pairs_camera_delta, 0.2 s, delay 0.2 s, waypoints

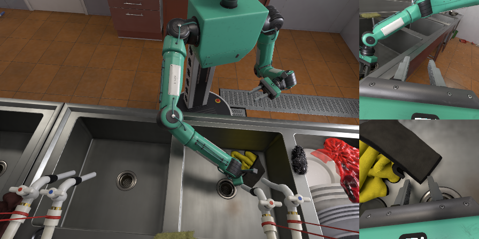R 327 324 1072, 41 49 77, 4 83 -55, 36. L 378 -120 1010, -90 44 -7, -41 -77 49, 40. Camera 1089, 4 -56 -83

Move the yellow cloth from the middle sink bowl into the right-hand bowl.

R: position x=+0 y=+6 z=+9 rotation rx=+0.3 ry=+0.3 rz=-0.1 | L: position x=-1 y=+0 z=+0
